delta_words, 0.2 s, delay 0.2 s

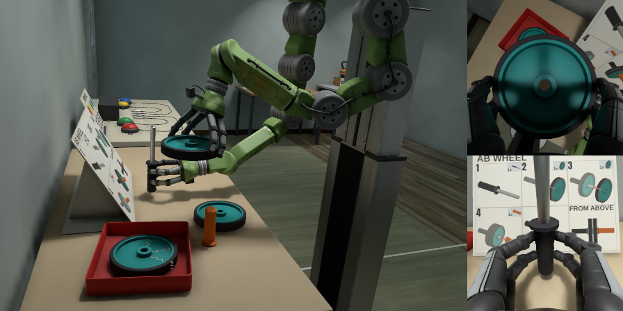R -238 452 1128, -95 12 -28, -28 0 96, 23, tips 19 -20 146, 18 19 146, -18 20 146, -18 -20 146. L -85 282 928, -29 91 -29, -70 1 72, 126, tips 19 85 140, 18 -85 140, -18 -81 141, -18 80 142. Base. Camera 536, 2 31 95, 100 -7 0

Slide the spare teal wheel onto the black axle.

R right 0 tipaway 0 close 15t500532483i501457473m501457474r501544473 L left 58 up 25 away 81 cw 15t498465509i501560510m501555508r501446507 B500500500
